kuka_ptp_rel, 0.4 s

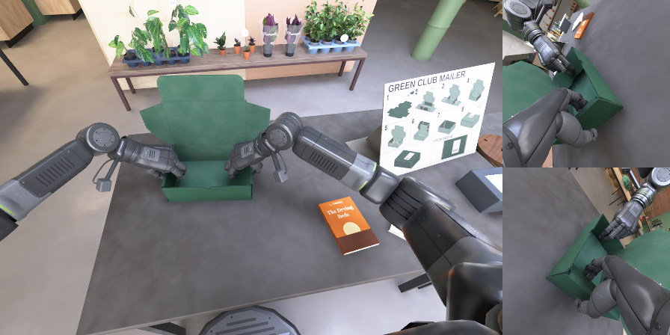R joints 52 30 -55 91 64 -65 -42, 514 -76 51, 25 -10 -96, 13 99 -7, 47, tips 15 19 124, 24 82 125, 6 79 125, -10 41 64, -22 39 58. L joints 63 39 -69 76 99 -59 -79, 545 152 47, 28 -4 -96, 13 99 -1, 33, tips 15 -23 125, 24 -70 125, 6 -71 126, -10 -40 66, -21 -39 60. Torso joints 290. Base. Head -10 48. Camera 87 -13 596, 63 -12 -77, -17 -98 1

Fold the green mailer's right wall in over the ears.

R: PTP_REL {A1 -1.86, A2 1.95, A3 1.70, A4 0.89, A5 2.41, A6 2.51, A7 -2.32}
R: GRIP(41.7)
R: SET_thumb({thumb_x 0.0, thumb_y 1.4, thumb_z 0.0})
R: SET_index({index_x -0.4, index_y -1.2, index_z 0.1})
R: SET_middle({middle_x 0.0, middle_y -1.1, middle_z 0.2})
R: SET_ring({ring_x 0.0, ring_y 0.1, ring_z -0.9})
R: SET_little({little_x 0.4, little_y 0.5, little_z -0.9})
L: GRIP(32.1)
